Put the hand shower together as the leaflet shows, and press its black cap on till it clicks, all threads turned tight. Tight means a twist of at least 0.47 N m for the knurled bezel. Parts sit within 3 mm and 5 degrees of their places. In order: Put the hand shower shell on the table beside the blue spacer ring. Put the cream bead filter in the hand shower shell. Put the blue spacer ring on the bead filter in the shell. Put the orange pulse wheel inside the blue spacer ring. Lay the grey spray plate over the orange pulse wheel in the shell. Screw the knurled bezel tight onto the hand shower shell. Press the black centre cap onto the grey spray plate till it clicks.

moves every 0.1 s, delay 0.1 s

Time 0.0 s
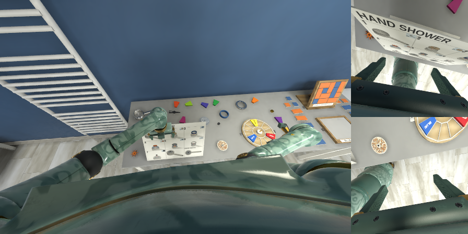C558 R630666293500600499599500512110e564611264 L481662313499600500599501511110e427603266

hold
R497496505500499500500 L496495500
R494491512500498500500 L491487501
R488484522500497500500 L482476503500502500500
R483478532500496500500 L474467505500505500500
R480474539500495500500 L466463509500508500500
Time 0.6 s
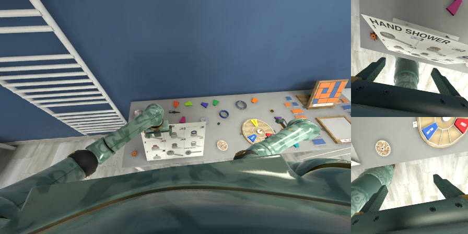C558 R625661302500600499599500516110e562609268 L475653314500600500600500508110e420601267

R478472541500495500500e495492518 L462464512500512500500
R478472542500495500500e496492519 L460467515500514500500
R479471542501494500500e497490522 L458470518500514500500
R479471541501494500500e497488524 L456475521499514501500
R479471541500494500500e497485525 L455480524499514501500
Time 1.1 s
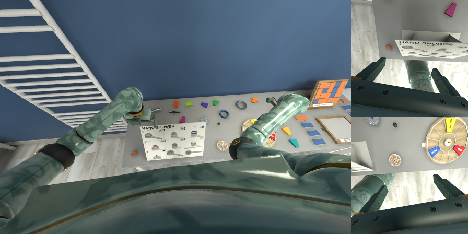C558 R615646324500600500597500526110e560604279 L454637323500600500599500485110e405592270

R479472542500495501500e498483526 L455486527500514500500
R479472542500495501500 L455489528500514500500
R478472541500494500500 L455491529500514500500
R478471541501494500500 L455491529501514501500
R480473538501495500500 L455491529501514501500
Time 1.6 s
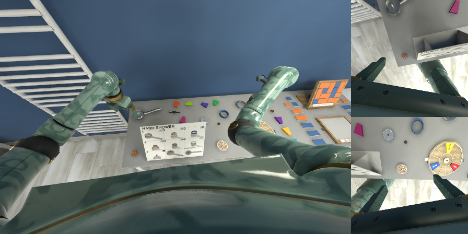C558 R604631346500600500594500535110e558594293 L431631338500600500592500460110e399584273

R483477533500496500500 L454491529501514501500
R488483525500497500500 L454491529501514500500
R493488516501498500500 L455491529501514500500
R496493508 L459492526501513501500
L465493522501512501500
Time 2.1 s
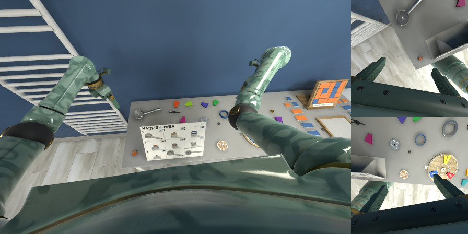C558 R598623358500600500592500540110e558586300 L408627353501600500579499439110e399576281

L473494517501509501500
L483496511501505501500
L492498506500503501500
hold
hold
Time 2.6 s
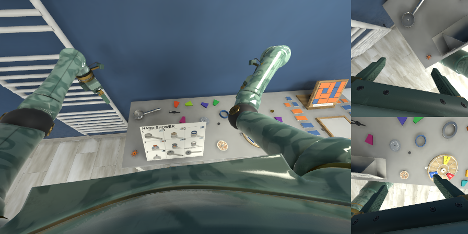C558 R598623358500600500592500540110e558586300 L399625358500600499573499431110e401570286

hold
hold
R500501499 L499501500
R500504499e500503500 L500503500e501506500
R500507500e498506502 L500507500e501510500
R500511500e496509503 L500512499e501515499
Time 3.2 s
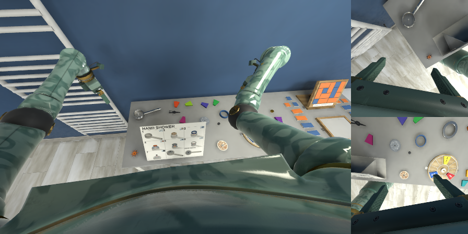C558 R598624358500600500592500540110e558586300 L399626359500600500573500431110e402570286

R500514500e496512503 L500514500e501517500
R500519499e496516503 L501518500e501520500
R500522499e496519502 L500522500e500523500
R500525499e496520502 L500525499e501525499
R500526500e497521501 L500527499e501525499
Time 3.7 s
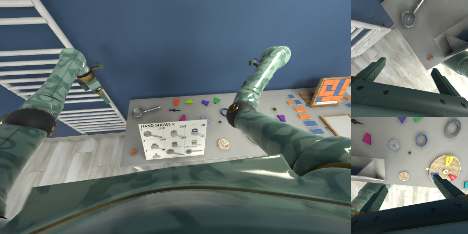C558 R598624358500600500592500540110e556585301 L399626359500600500573500431110e402571286

R500525500e498521501 L500525500e501524500
R500524499e498521501 L500524500e500524500
R500522499e498521502 L500522500e500524499
R500521500e498520502 L500521499e499524499
R500522500e499521502 L500521499e499524499
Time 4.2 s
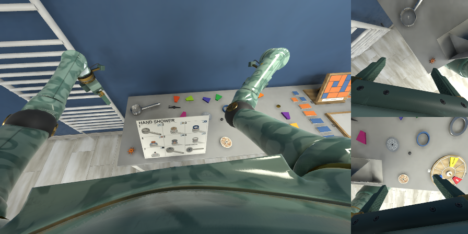C558 R598625357500600500592500540110e554585302 L399627358500600500573500431110e403573286

R500523499e499521501 L500522499e500524500
R500521499e499520501 L500521500e500523500
R500519499e498520502 L501520500e499522500
R500521500e498520502 L500521500e499523500
R500521500e499521502 L500521499e499523500
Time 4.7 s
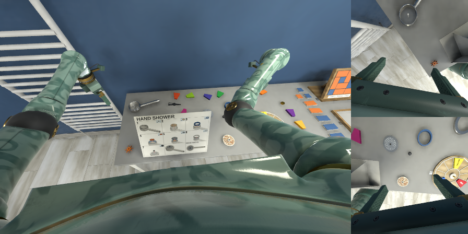C558 R598625357500600500592500540110e553585302 L399627358500600500573500431110e403574285

R500520500e499520502 L500520500e499523500
R500521499e498521502 L500522500e499523500
R500522499e498521502 L500522500e499524500
R500521499e498521502 L500521499e498524500
R500521500e499521502 L500521499e498524500
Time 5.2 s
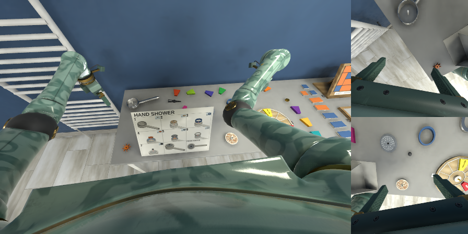C558 R598625356500600500592500540110e552584301 L399628357500600500573500431110e402573284

R500521500e499521502 L500521499e498523500
R500520499e498520503 L500520500e498523500
R500521499e498521503 L500521500e498524500
R500522499e498522503 L500522499e498525500
R500522500e499522503 L500522499e498524500
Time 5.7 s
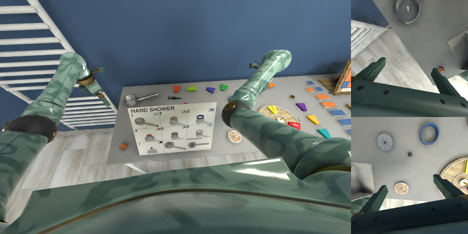C558 R598625354500600500592500540110e551585301 L400628355500600500573500431110e402576283

R500520500e498521503 L500520500e498523500
R500520500e498521503 L500519500e497523500
R500521499e498521503 L500521499e497524500
R500520499499500500500e498521503 L500521499e497523500
R500520499e498521504 L500520499e497523500
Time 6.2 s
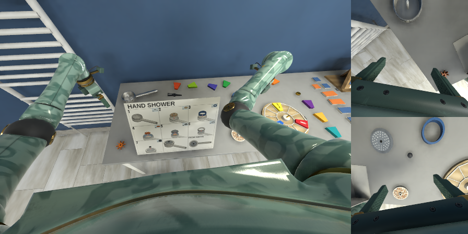C558 R599625352500600500592500540110e550585300 L400628353500600500573500431110e400577281

R500520500e497521504 L500520500e497523500
R500521500e496522503 L500521500e497524500
R500521500e496522504 L500520500e496524500
R500519499e496522504 L500519499e495524500
R500516499e495520505 L500517499e494523500
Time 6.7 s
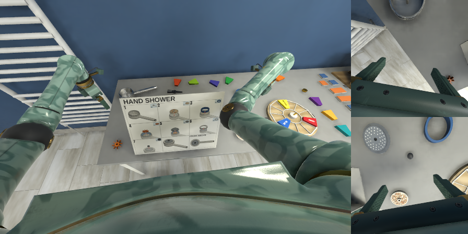C558 R599625349500600499592500540110e549585300 L400627350500600500573500431110e399578278

R500512500e495517506 L500513500e494519501
R500509500e496511504 L500508500e495512501
R501505499501500500500e498505502 L500504499e497506500
hold
hold
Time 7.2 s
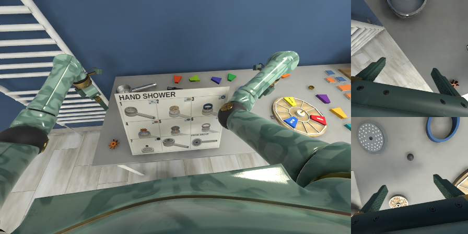C558 R599623347500600500592500540110e547583299 L400625348500600500573500431110e397577276

hold
hold
R500500500
Re503503498
Re511511493
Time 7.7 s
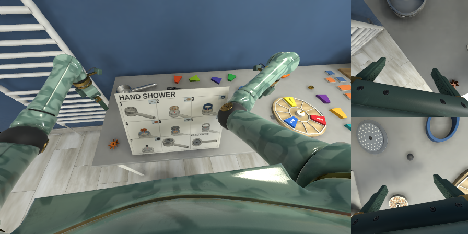C558 R599623347500600500592500540110e548584299 L400625348500600500573500431110e397577276

Re519518489
Re523519487
Re525517486
Re524514488
hold
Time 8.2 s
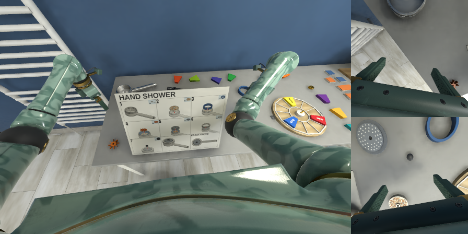C558 R599623347501600500592500540110e556591294 L400625348500600500573500431110e397577276

hold
hold
L500499500e496496499
Le490489499
Le486483500
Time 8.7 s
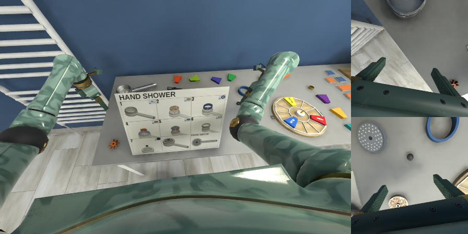C558 R599623347500600500592500540110e559593292 L400625348500600500573500431110e396576276

L500500499e485481500
Le486480500
Le488480501
Le490479502
Le491479502
